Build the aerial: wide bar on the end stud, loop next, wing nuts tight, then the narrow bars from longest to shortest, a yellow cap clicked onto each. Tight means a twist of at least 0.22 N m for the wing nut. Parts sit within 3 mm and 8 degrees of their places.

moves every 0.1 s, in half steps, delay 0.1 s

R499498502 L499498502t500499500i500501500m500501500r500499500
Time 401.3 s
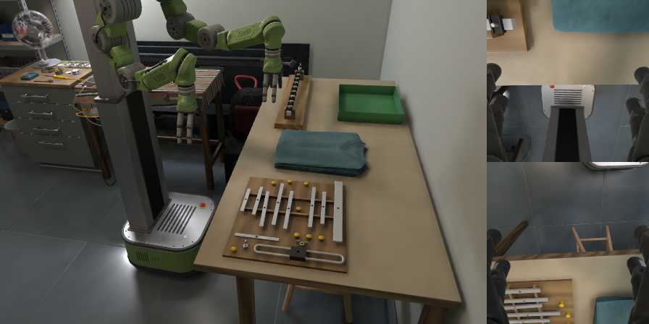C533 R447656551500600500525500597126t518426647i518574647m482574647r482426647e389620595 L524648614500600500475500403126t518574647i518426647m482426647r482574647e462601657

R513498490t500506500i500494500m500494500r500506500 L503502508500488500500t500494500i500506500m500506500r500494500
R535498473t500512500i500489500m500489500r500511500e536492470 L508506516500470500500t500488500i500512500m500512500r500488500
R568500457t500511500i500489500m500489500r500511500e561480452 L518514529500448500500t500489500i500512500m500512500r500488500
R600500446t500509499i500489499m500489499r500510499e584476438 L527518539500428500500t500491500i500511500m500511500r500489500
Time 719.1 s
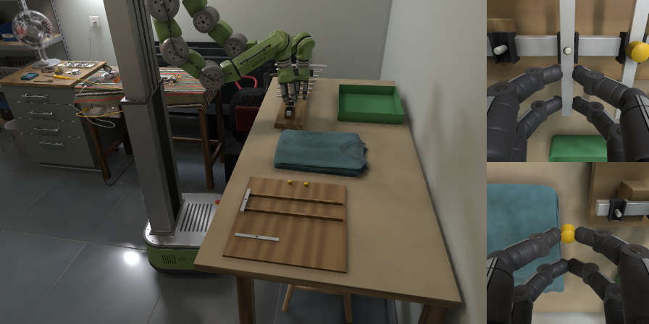C533 R544662623519598495520501598010t518487646i518514646m482505645r482494645e461624605 L560678668498600501523500597007t518510646i518488646m482488646r482511646e485618683

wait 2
Lt500495498i500508497m500508497r500492497
L497496501t500501500i500501500m500501500r500499500
Li500499500m500499500r500501500
L496490500t500501500i500498500m500498500r500501500
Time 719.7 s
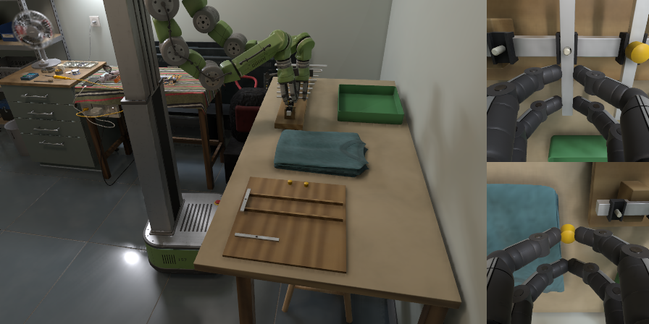C533 R543662623519598495520501598010t518487646i518514646m482505645r482494645e461624605 L560678668499600501523500597009t518512646i518487646m482488647r482512647e485618683

L495468502t500502500m500498500r500502500
R498498504 L490444513500496500500t500503500i500498500m500497500r500503500
R503502523 L474446552500484500500i500498500
R509506547 L450462594500472500500t500502500i500499500
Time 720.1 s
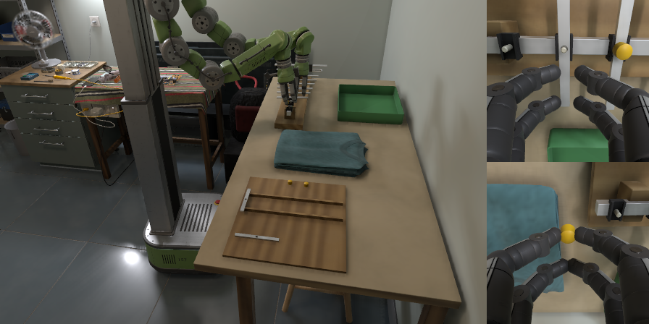C533 R543662623519598495520501598010t518487646i518514646m482505645r482494645e461624605 L560672669499600501522500598013t518514647i518485646m482485647r482514647e485618683

R517510579 L437476621500464500500t500502500r500502500
R523512601 L434478626500462500500
R526514615503500499500 L435482625500462500500i500499500
R527514617 L440482618502464501500
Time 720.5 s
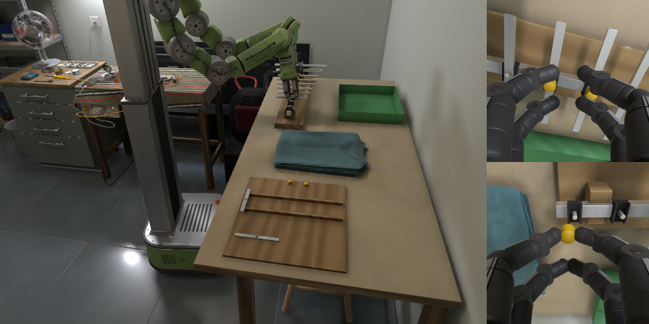C533 R548665641518598495520501598010t518487646i518514646m482505645r482494645e466621612 L547665694501600500496500600017t518516647i518484646m482484647r482517647e474624692

R527514613 L451486592501472503500
R523512605 L464488565501480503500
R518510581 L479494535501488503500
R511506557
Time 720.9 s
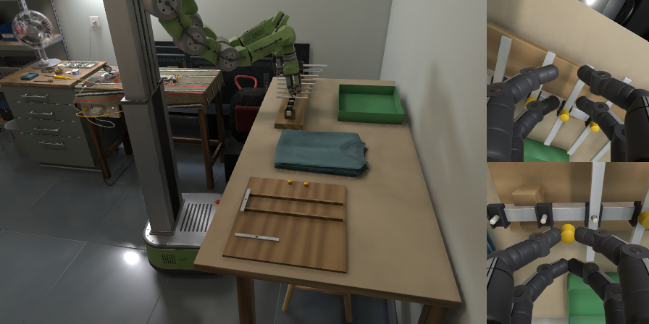C533 R553668664518598495521501598010t518487646i518514646m482505645r482494645e475613624 L538663711501600499478501598018t518517647i518483646m482484647r482517647e466625699

R504502528
R499498508503500499500
hold
hold
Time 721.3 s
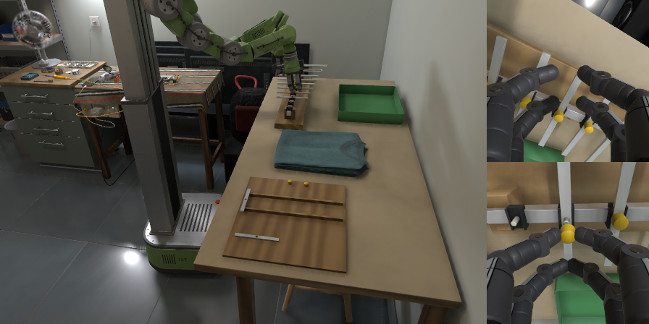C533 R555669669518598496521500598010t518487646i518514646m482505645r482494645e478609629 L538663712500600500477500597018t518517647i518483646m482484647r482517647e466625699

R499498497
hold
R497504497
R495516496
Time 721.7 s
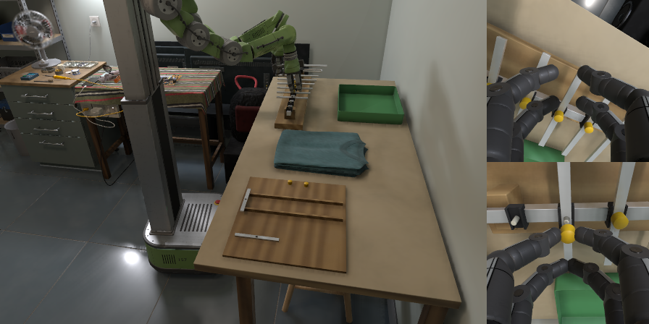C533 R555669669519598496521500598010t518487646i518514646m482505645r482494645e478609629 L538663712500600500477500597018t518517647i518483646m482484647r482517647e466625699

R495518496
hold
R497500497
hold
hold
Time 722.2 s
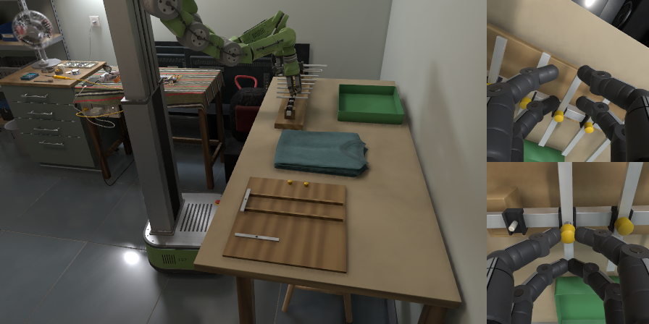C533 R554671669519598496521500598010t518487646i518514646m482505645r482494645e478610629 L538663712500600500477500597018t518517647i518483646m482484647r482517647e466625699

hold
hold
R498498495
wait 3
R496500498t500512495i500482492m500485492r500515492
R496502500
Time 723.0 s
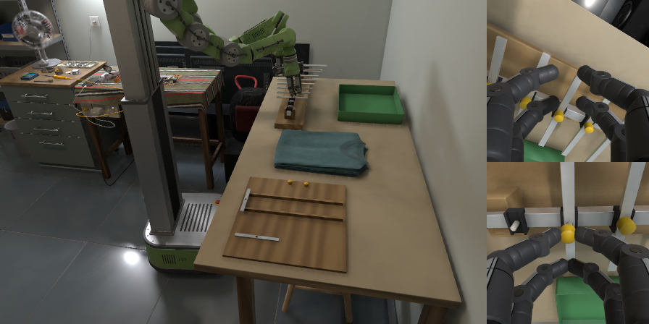C533 R555671668519598496521500598010t518487646i518514646m482505645r482494645e478610628 L538663712500600500477500597018t518517647i518483646m482484647r482517647e466625699

R496506500
R496508498
hold
R497502497
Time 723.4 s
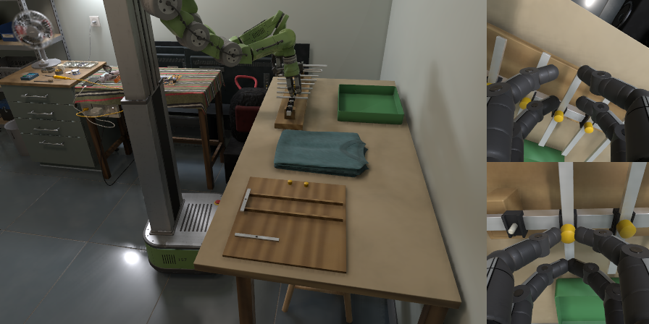C533 R554673669519598496521500598010t518487646i518514646m482505645r482494645e478610629 L538663712500600500477500597018t518517647i518483646m482484647r482517647e466625699

hold
hold
Rt500509496i500486494m500488494r500512494
Rt500503499i500495498m500496498r500504498
Rt500499500i500501500m500501500r500499500
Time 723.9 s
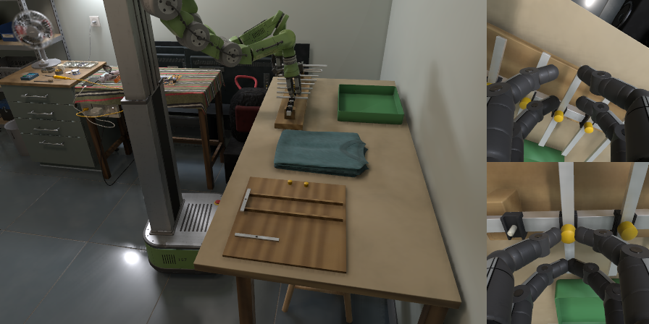C533 R554673669519598496521500598010t518488646i518514646m482505645r482494645e477610628 L538663712500600500477500597018t518517647i518483646m482484647r482517647e466625699

Rt500499500i500501500m500501500r500499500
Rt500498500i500501500m500502500r500498500
R498500499t500498500i500502500m500502500r500498500
Rt500494500i500505500m500507500r500493500
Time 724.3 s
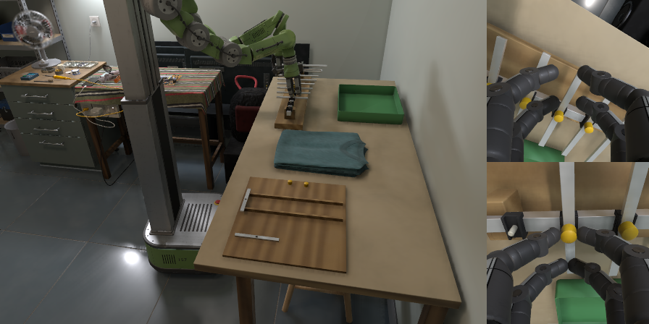C533 R554673668519598496521500598015t518486647i518516647m482507646r482492646e477610628 L538663712500600500477500597018t518517647i518483646m482484647r482517647e466625699

R496498498t500496500i500506500m500511501r500490501
Rt500497500i500503500
Ri500499500r500494501
Ri500498500m500503500
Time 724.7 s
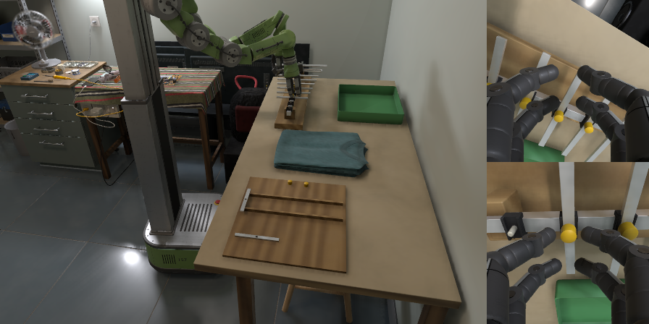C533 R554673669519598496521500598024t518481647i518521647m482516646r482484646e477610628 L538663712500600500477500597018t518517647i518483646m482484647r482517647e466625699

R498494499r500498500
R498490499
R499480497
R496474494
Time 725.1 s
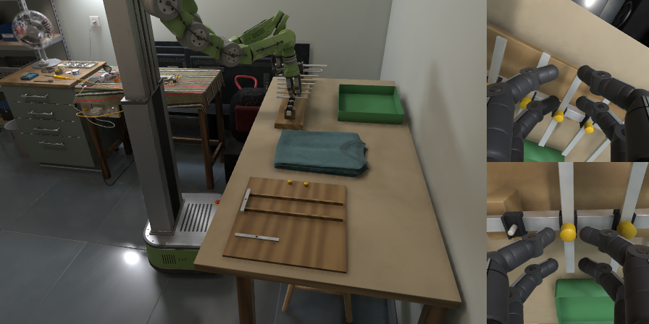C533 R554673669519598496521500598023t518481647i518520647m482519646r482481647e478610629 L538663712500600500477500597018t518517647i518483646m482484647r482517647e466625699

R497478481
R497490471
R497502475
R498506488
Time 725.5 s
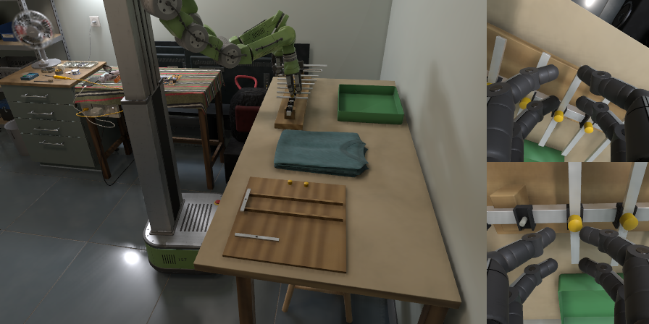C533 R554669666519598496520500598023t518481647i518519647m482519646r482481646e477611627 L538663712500600500477500597018t518517647i518483646m482484647r482517647e466625699

R497508497
R496510498
R496512498
R497514497
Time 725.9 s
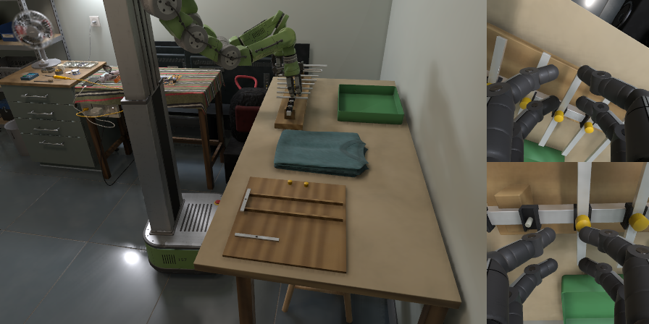C533 R554670665519598497521500598022t518481647i518519646m482519646r482481646e476612626 L538663712500600500477500597018t518517647i518483646m482484647r482517647e466625699

R496514494
R496512494i500503502
hold
Ri500503503
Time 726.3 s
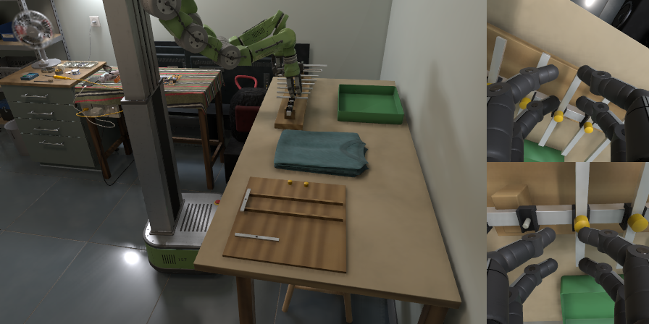C533 R554671665519598497521499598021t518481647i518518645m482519646r482481646e477612626 L538663712500600500477500597018t518517647i518483646m482484647r482517647e466625699

Ri500504503 Lt500501500m500499500
Lt500509503i500492503m500491502r500508502
Lt500527506i500474506m500473505r500526505
Ri500505503 Lt500544503i500455503m500455503r500545503
Lt500543498i500452498m500452498r500548498
Ri500506503 Lt500533494i500466494r500534494
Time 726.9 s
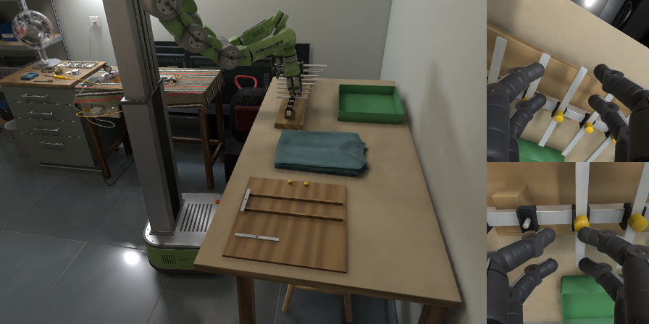C533 R554671665519598497521499598021t518481647i518518646m482519646r482481646e477612626 L538663712500600500477500597066t518542652i518460652m482460652r482540652e466625699

Lm500483495r500517495
Ri500506503
Ri500507504
Lt500499500
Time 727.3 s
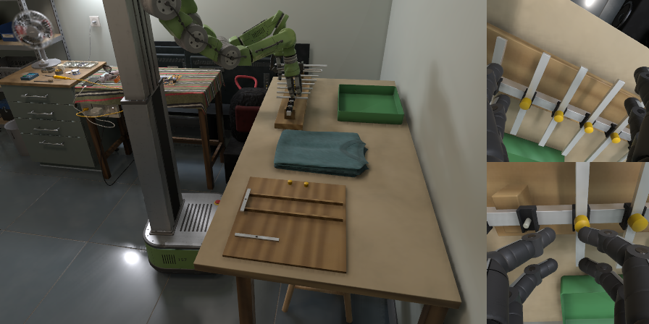C533 R554671665519598497521499598021t518481647i518518646m482519646r482481646e477612626 L538663712500600500477500597126t518574647i518427647m482427647r482573647e466625699

R497510492 Lt500494500i500503500m500502500r500498500
R495496481i500508503 Lt500488500i500509500m500508500r500492500
R497480460 L500498494t500488500i500512500m500512500r500489500
R499478419 L505498472501496498500t500490500i500512500m500511500r500489500
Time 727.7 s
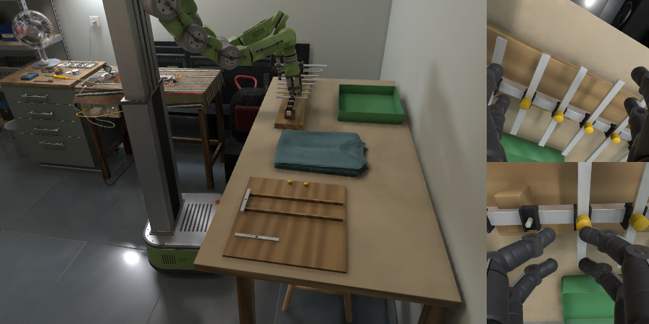C533 R554670664518598497520499598025t518481647i518522648m482519646r482481646e476612625 L538663712500600500477500597122t518569647i518430647m482430647r482570647e466625699

R497482382498498499500i500497499 L509498443501490498500t500493500i500511500m500511500r500490500
R493492361i500495498 L517496407500486500500t500495500i500512500m500511500r500489500
R495492355498496499500i500495498e488518462 L522494384500482500500t500496500i500512500m500511500r500489500e521488465
R495494355e480522438 L525496372500480500500t500495499i500512499m500511499r500490499
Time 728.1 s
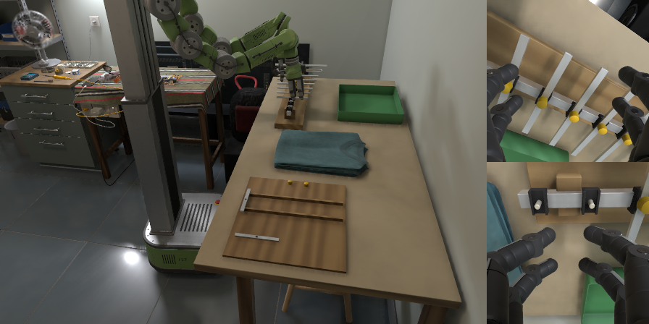C533 R554667643519598497519500598026t518481647i518523648m482519646r482481646e472618615 L540663702500600500471500596096t518557647i518445647m482444647r482557647e468625696

R497494356500498500500i500498499 L527498368498478499500t500493500i500512494m500511496r500489497
R496494358500498500500 L528500371498478499500t500492500i500512489m500511492r500489493
R499490357498496499500 L527496379499480497500t500491499i500513485m500513485r500487487
R496494358 L520496404499484497500t500491496i500511489m500512487r500488486
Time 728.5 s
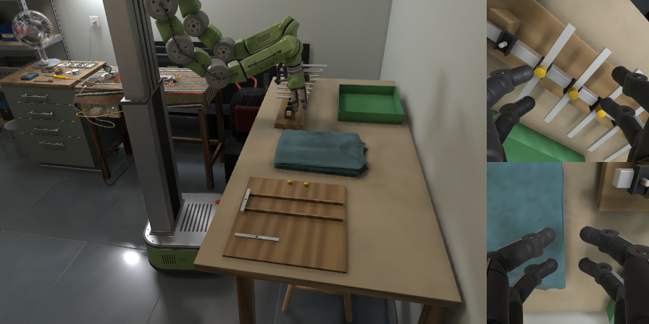C533 R554666614519598498517499598023t518481647i518520647m482519646r482481646e467623602 L546663675499600501457499590073t518550647i518461641m482459643r482542644e474623687

R496492358497498501500 L511496431498490499500t500491492i500510494m500511491r500489490
R494492359497498501500 L504498465498494499500t500491489i500510498m500510497r500490496
R496492360498496499500 Lt500488488i500511500m500511500r500490499
R497492362 Lt500490492i500505500m500505500r500493500
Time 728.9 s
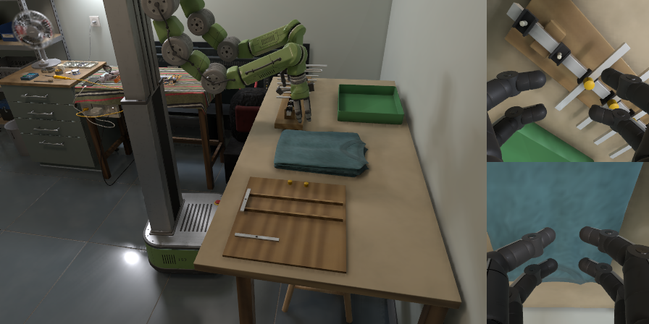C533 R553664584519598498515500599023t518481647i518520647m482519646r482481646e467623592 L550662660500600501449499586047t518537639i518474631m482473630r482528631e478621680

R497490362498498499500 Lt500492496i500504500m500505500r500495500
R498492365499498502500 Lt500494499i500502500m500503500r500496500
R498492369499496502500 Lt500495499m500503500
R496492394 Lt500493500
